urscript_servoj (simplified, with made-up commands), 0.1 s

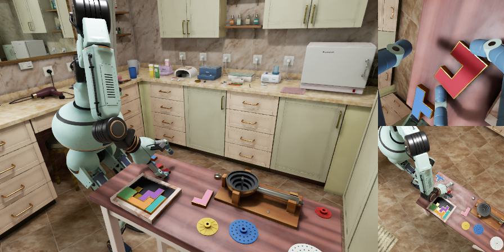R joints 39 44 105 60 55 27, 416 -167 32, 29 59 -76, -33 -68 -65, 79, tips 0 -47 147, 41 23 147, -42 24 147. Torso joints 236. Base. Camera 798 -749 499, -38 82 -42, 91 40 -4
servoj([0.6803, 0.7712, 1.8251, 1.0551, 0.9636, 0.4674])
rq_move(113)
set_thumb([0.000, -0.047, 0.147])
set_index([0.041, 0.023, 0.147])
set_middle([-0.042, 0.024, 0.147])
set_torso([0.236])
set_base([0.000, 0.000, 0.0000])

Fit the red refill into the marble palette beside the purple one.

rq_move(142)
set_index([0.033, 0.019, 0.146])
set_middle([-0.035, 0.021, 0.147])
